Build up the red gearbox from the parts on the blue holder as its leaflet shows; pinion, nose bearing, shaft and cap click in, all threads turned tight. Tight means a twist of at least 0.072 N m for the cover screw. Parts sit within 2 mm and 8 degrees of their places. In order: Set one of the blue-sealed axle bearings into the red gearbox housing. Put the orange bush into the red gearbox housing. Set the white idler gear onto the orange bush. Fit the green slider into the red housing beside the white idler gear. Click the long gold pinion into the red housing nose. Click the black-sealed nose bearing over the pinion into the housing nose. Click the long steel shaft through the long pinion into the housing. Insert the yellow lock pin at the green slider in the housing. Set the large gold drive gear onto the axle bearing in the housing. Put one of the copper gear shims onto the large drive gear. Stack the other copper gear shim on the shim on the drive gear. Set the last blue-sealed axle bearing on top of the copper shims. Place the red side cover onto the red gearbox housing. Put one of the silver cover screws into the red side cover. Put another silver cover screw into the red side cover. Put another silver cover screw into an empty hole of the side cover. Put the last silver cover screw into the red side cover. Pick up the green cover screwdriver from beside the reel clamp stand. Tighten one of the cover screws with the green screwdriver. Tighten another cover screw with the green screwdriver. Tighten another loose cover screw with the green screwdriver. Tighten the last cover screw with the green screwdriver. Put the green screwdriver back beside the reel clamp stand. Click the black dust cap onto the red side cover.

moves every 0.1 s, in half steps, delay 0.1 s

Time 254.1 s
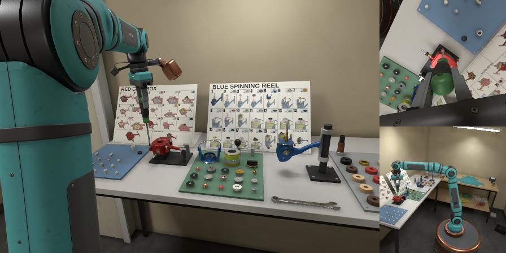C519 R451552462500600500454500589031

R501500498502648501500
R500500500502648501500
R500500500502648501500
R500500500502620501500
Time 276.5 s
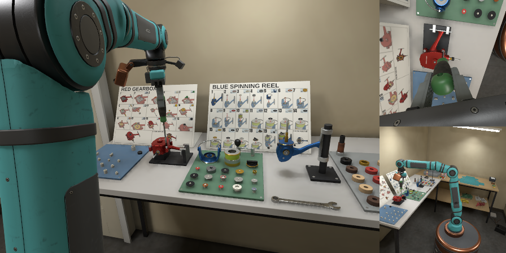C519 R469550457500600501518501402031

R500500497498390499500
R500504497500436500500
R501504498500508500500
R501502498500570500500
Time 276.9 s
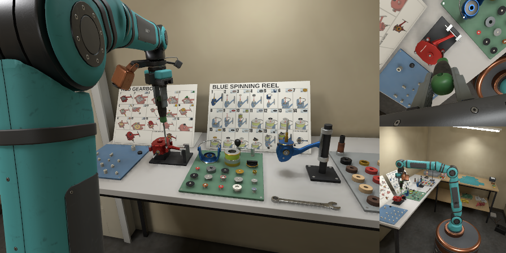C519 R469551457500600500567500426031

R501500498500614500500
R501500496500634500500
R501500496500642500500
R501500496500646500500
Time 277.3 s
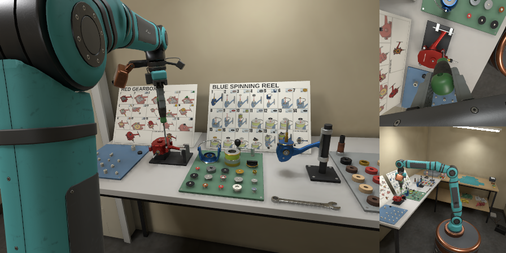C519 R469551457500600500515500401031

R501500496500646500500
R500500497500646500500
R500500497500646500500
R500500497500646500500
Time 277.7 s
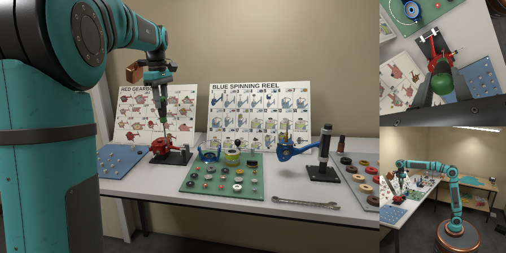C519 R469551457500600500439500420031

R498500496500648500500
R498500496501648498500
R498500496501648498500
R500500497500646500500
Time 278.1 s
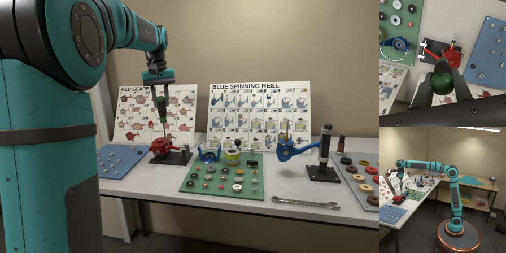C519 R469551457500600500401500489031

R498500499500646500500
R498500499500646500500
R498500499500646500500
R498500499500646500500
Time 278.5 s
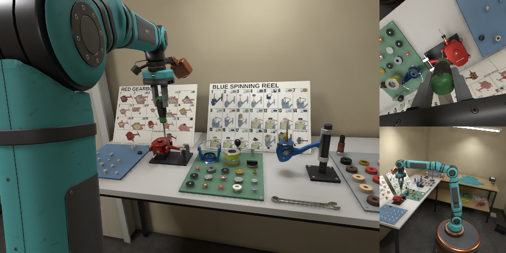C519 R468551457500600500423500564031

R500500500500646500500
R500500500500646500500
R501500498500646500500
R501500498500646500500
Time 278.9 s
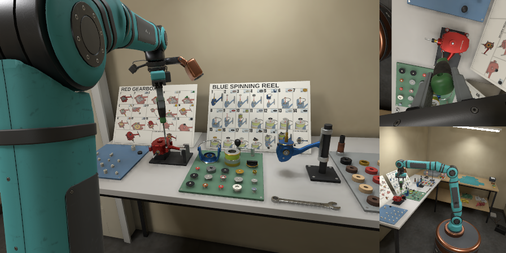C519 R468551457500600500483500599031

R501500498500646500500
R501500498500646500500
R501500498500618500500
R501500498500574500500
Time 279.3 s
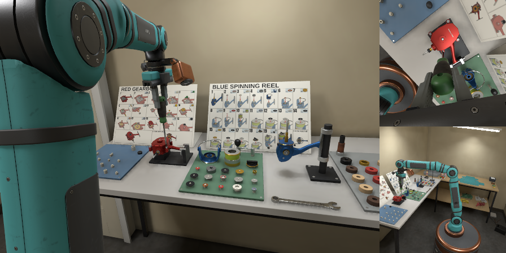C519 R468551457500600500567500575031

R501500498500536500500
hold
hold
hold
